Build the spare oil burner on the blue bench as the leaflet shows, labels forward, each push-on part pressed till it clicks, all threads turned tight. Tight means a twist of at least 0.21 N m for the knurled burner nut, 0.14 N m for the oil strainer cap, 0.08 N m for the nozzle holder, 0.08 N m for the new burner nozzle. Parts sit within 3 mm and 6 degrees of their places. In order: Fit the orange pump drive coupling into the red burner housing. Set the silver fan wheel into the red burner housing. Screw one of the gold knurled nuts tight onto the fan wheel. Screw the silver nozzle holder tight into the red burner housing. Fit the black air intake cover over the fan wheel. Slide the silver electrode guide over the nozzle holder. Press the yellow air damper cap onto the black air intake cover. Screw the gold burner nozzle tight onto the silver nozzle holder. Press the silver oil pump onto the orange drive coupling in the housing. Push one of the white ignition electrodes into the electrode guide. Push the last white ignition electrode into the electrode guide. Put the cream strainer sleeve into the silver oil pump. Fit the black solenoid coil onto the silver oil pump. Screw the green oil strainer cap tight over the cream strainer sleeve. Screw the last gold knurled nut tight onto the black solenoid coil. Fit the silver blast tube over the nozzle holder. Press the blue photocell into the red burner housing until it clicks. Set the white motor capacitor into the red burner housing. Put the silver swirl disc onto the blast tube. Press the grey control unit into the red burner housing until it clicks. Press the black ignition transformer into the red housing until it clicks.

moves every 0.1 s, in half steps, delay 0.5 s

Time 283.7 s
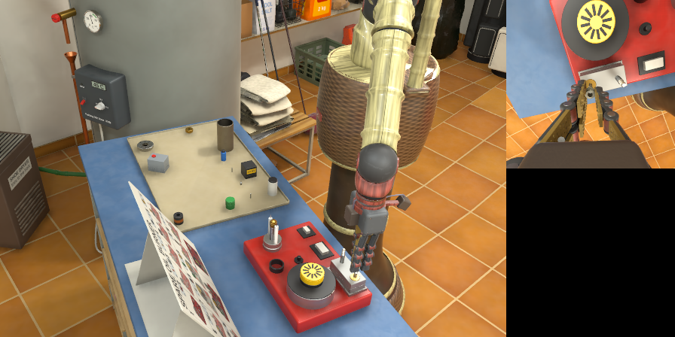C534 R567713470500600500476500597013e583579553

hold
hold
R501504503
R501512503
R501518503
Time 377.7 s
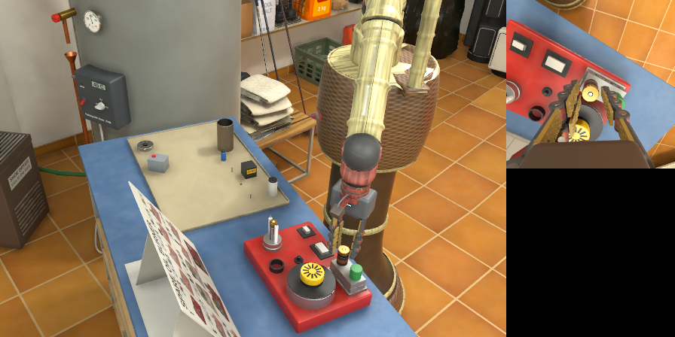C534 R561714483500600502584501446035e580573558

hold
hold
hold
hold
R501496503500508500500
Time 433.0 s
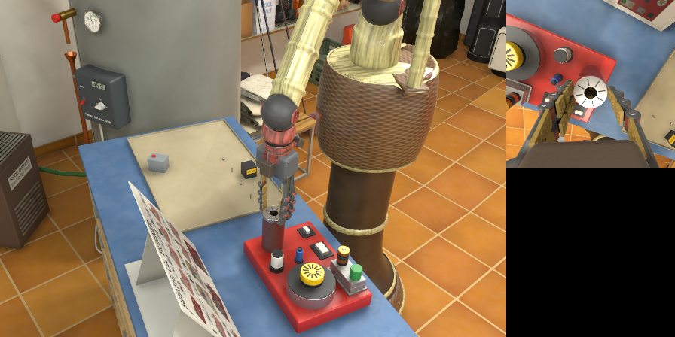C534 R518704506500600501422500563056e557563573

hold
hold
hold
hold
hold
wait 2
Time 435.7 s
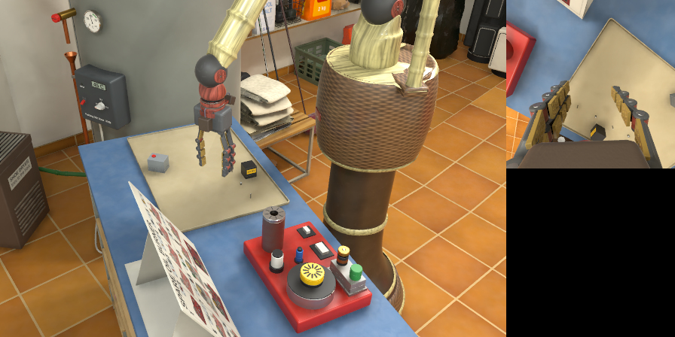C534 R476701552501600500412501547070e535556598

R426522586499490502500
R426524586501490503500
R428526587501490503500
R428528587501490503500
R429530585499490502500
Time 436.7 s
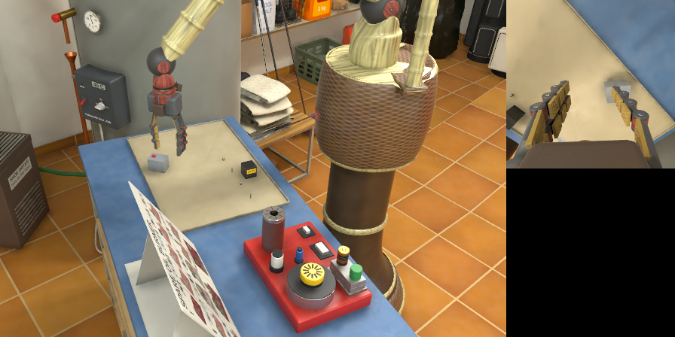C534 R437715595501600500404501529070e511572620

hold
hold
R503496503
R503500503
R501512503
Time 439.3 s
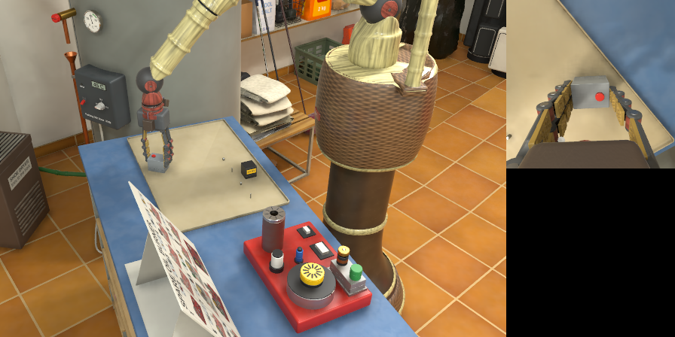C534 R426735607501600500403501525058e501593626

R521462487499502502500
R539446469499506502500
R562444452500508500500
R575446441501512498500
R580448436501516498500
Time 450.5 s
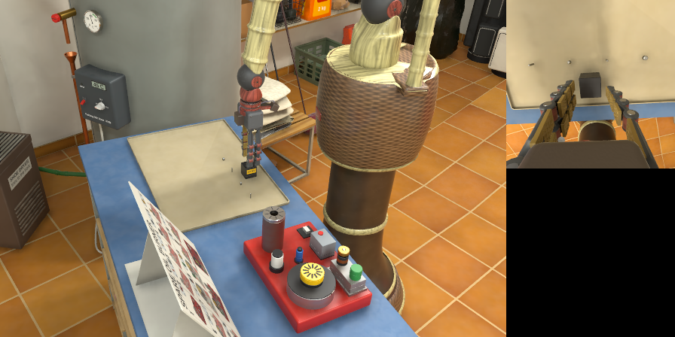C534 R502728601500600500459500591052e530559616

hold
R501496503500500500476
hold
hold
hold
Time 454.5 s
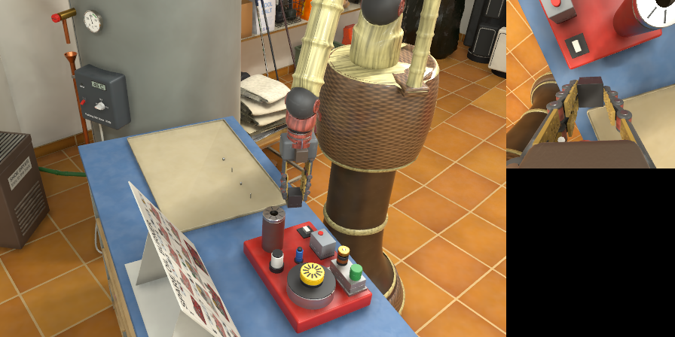C534 R534714536500600501402500482039e561554583

R508526491
R502516501
R501504503
hold
hold
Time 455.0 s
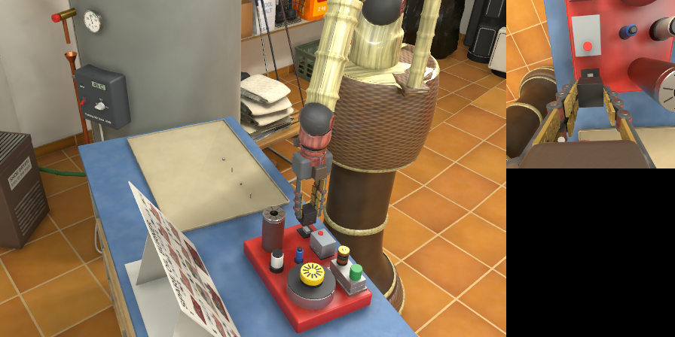C534 R542717520500600501410501457039e566559575

hold
R501504503500498500500
R500512504
R500518504
R501514503
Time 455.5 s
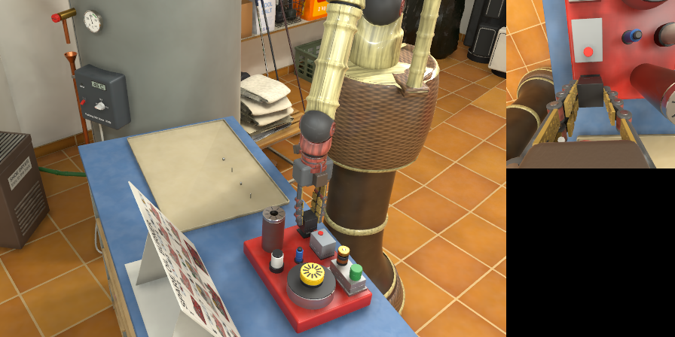C534 R542720520500600500410500456039e566562572

R501508503
hold
hold
R503510503
R503520503
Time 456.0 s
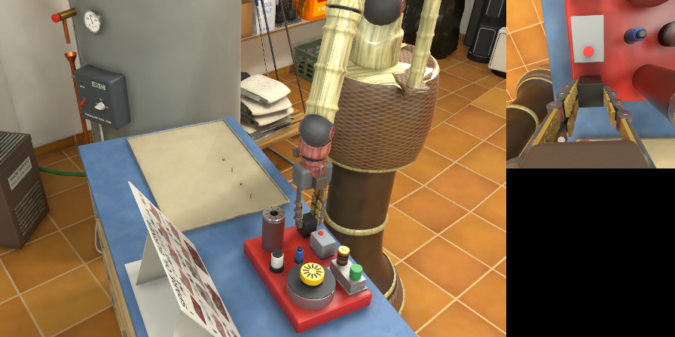C534 R542724520501600500411501455039e565564571

hold
R503522503
hold
hold
R503512503
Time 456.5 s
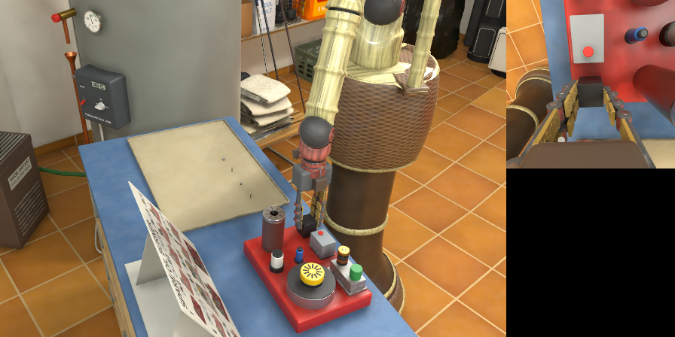C534 R542724520500600500411500455039e565566571

R503504503
R503498503
R503492503
hold
hold
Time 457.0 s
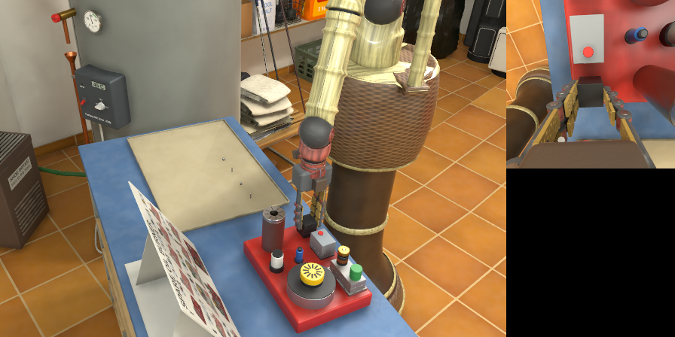C534 R542724520501600501411501455039e565567570

hold
hold
hold
R501492503
hold
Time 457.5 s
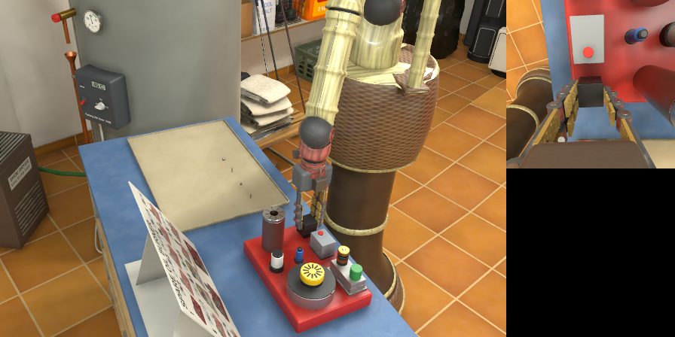C534 R542724520501600501411501455039e565565571

hold
R503496503
hold
hold
R501490503
R501486503
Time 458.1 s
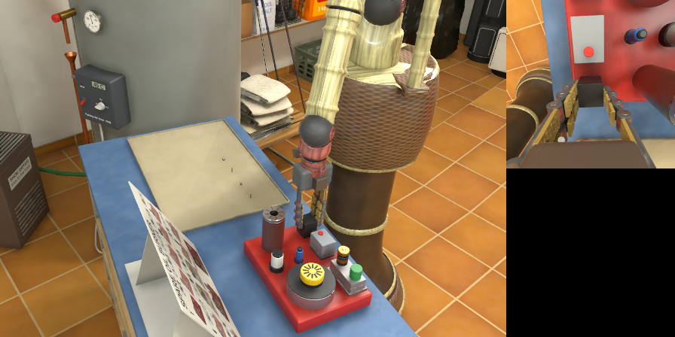C534 R542723520501600500411501455039e565565571

R501486503
hold
hold
hold
hold
hold
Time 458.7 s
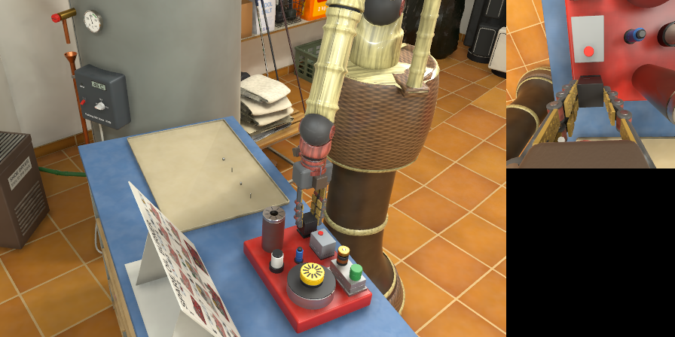C534 R542722520501600500411501455039e566564572

hold
R501496503
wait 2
R502504501
R504514502
R503520503
R501520503
R501522503
R501530503
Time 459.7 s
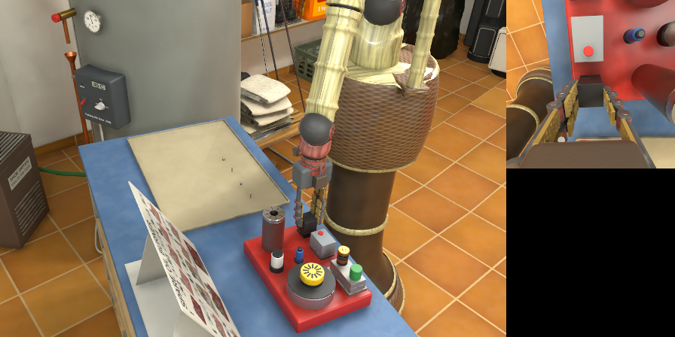C534 R542722520501600500411501455039e565564572

hold
hold
hold
R501520503
R501508503
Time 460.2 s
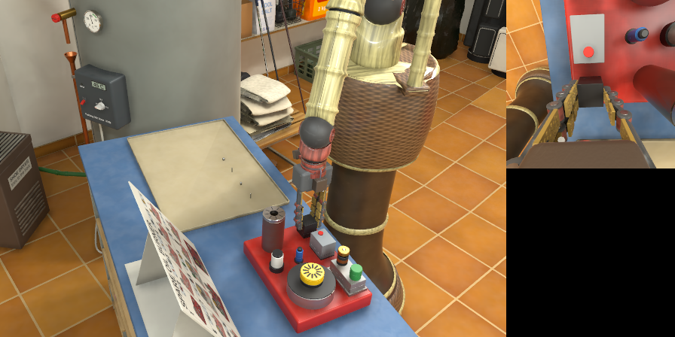C534 R542724520500600500411500455039e565566570

R501500503
R501492503
R501490503
hold
hold
R501492503498500499510
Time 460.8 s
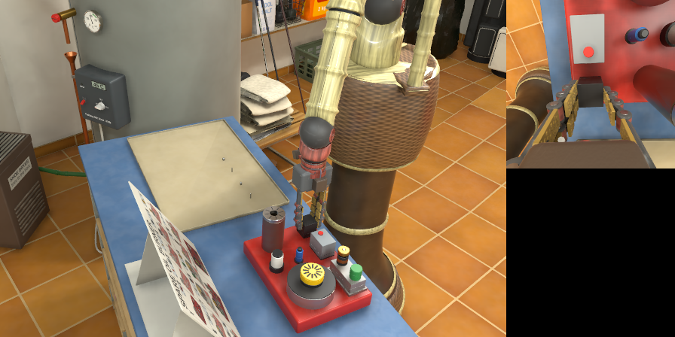C534 R542724520500600500411501455039e565567570

R501492503498500499508
hold
hold
hold
R503498503500500500500
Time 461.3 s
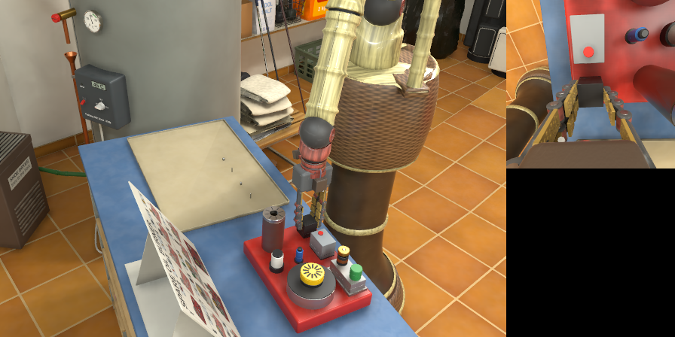C534 R542724520500600500411500455039e565565571

hold
hold
hold
hold
R501476503
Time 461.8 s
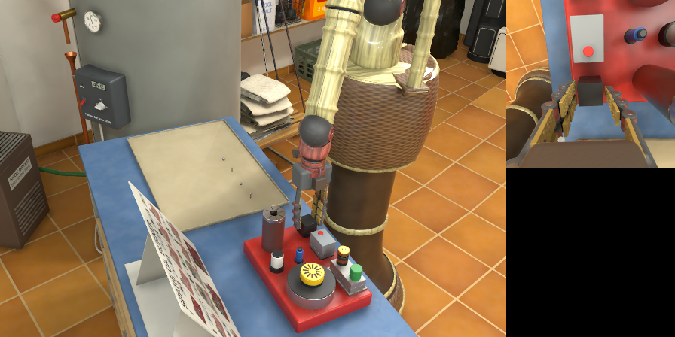C534 R542724520501600500411500455047e565565571

R501454503
R502430501
R505420504502500501540
R508412501502500501540
R517414501500500500540
R536424498500500500540
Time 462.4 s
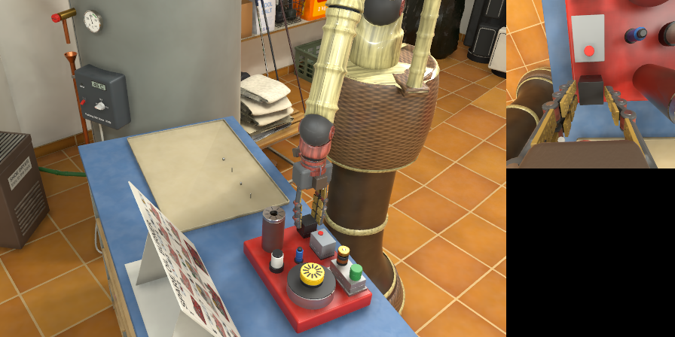C534 R542722520501600500411501455047e565564572

R554434495500500500540
R570448493502500501540
R579458493500500500540
R579470493501500498540
R572474494501500498540
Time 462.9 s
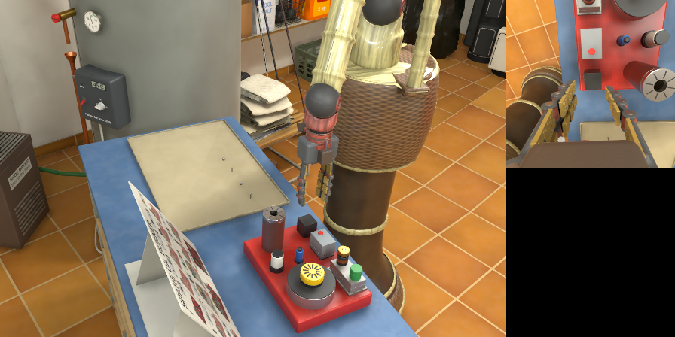C534 R544702520500600499411500455052e570551579

R558484497501500498540
R542488498500500500533
R522492501
hold
hold
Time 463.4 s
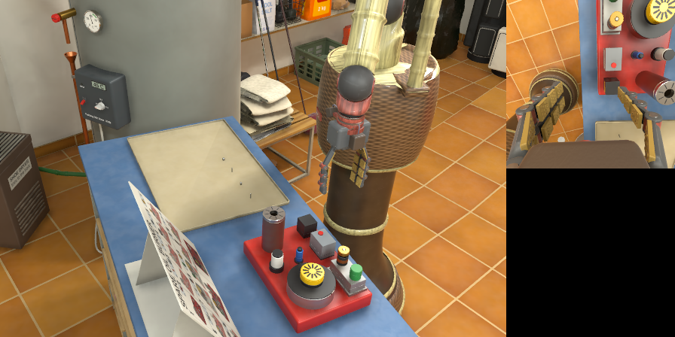C534 R562691517500600500410500455095e581542584

R501498503
hold
hold
hold
hold
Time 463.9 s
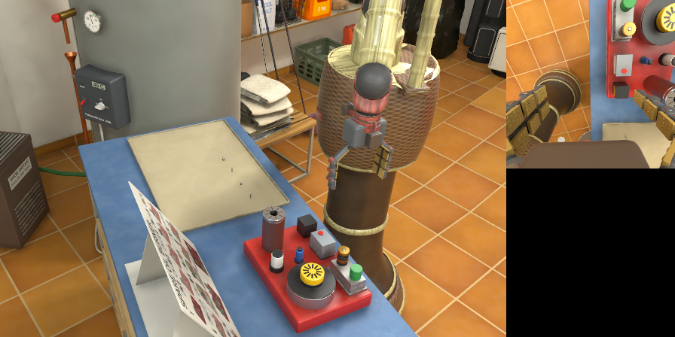C534 R569689517499600500410500455132e586540584

hold
hold
hold
hold
hold
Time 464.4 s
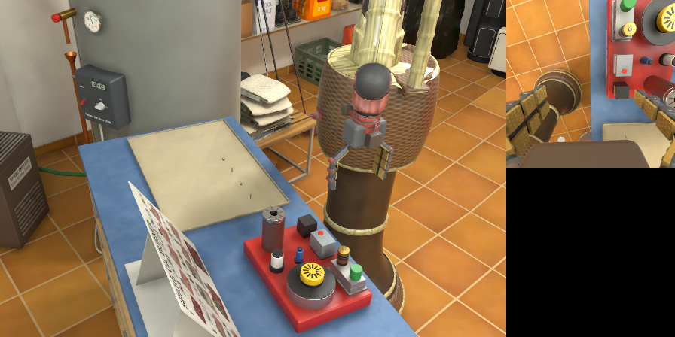C534 R569689517500600500411500455132e586540584

hold
hold
hold
hold
hold
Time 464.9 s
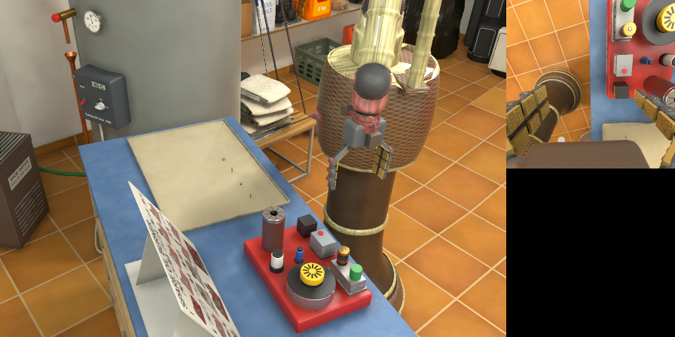C534 R569689517500600500411500455132e586540584

done
